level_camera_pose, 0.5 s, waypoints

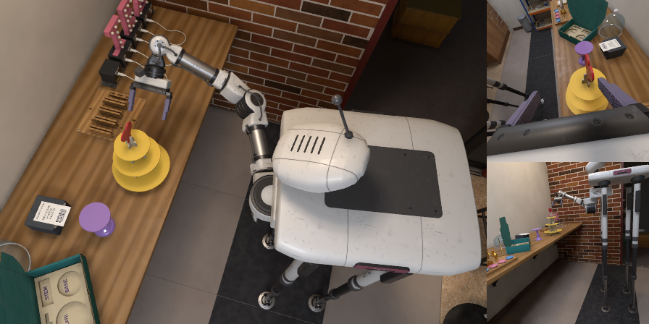R -273 1138 721, -20 64 -74, -96 0 27, 110. Base. Camera 2317, 4 90 43, 100 -5 0
R432784430480564426404500527110 B500500500

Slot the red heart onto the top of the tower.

done
